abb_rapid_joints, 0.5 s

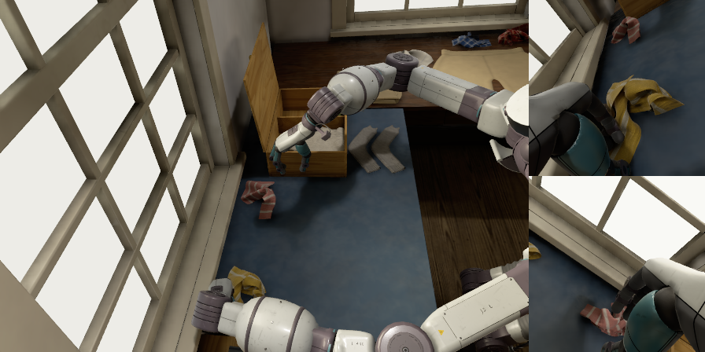R joints 123 49 -76 108 63 -82 56, 794 -169 215, -1 0 -100, 100 5 -1, 44, tips 21 26 153, 30 90 154, 6 90 154. L joints 108 32 -65 48 104 -73 -64, 959 252 22, 2 -4 -100, -31 95 -4, 25, tips 21 -34 153, 30 -80 154, 6 -79 155. Torso joints 312. Base. Camera 633 882 1156, 18 -72 -67, -98 -14 -11
T_ROB_R: MoveAbsJ [123.3,48.9,-75.8,108.2,63.4,-82.1,55.6], vmax, fine, tool0;
T_ROB_R: g_MoveTo 44.2;
T_ROB_R: Set_thumb [21.4,25.7,153.0];
T_ROB_R: Set_index [29.6,90.4,154.1];
T_ROB_R: Set_middle [5.6,90.2,154.1];
T_ROB_L: MoveAbsJ [108.2,32.4,-65.3,48.4,104.2,-72.8,-64.1], vmax, fine, tool0;
T_ROB_L: g_MoveTo 25.1;
T_ROB_L: Set_thumb [21.1,-33.9,153.1];
T_ROB_L: Set_index [29.8,-79.7,154.5];
T_ROB_L: Set_middle [6.1,-79.0,154.8];
Set_torso [312.4];
Set_base [0.0,0.0,0.0];

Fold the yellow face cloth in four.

T_ROB_R: MoveAbsJ [123.2,48.8,-75.9,108.1,63.4,-82.1,55.6], vmax, fine, tool0;
T_ROB_R: g_MoveTo 44.4;
T_ROB_R: Set_thumb [21.5,25.4,153.0];
T_ROB_R: Set_index [29.6,90.6,154.2];
T_ROB_R: Set_middle [5.7,90.3,154.1];
T_ROB_L: MoveAbsJ [108.5,32.1,-66.6,47.9,105.3,-72.0,-64.5], vmax, fine, tool0;
T_ROB_L: g_MoveTo 8.2;
T_ROB_L: Set_thumb [21.1,-41.9,153.4];
T_ROB_L: Set_index [29.7,-70.2,154.6];
T_ROB_L: Set_middle [6.1,-67.6,154.9];
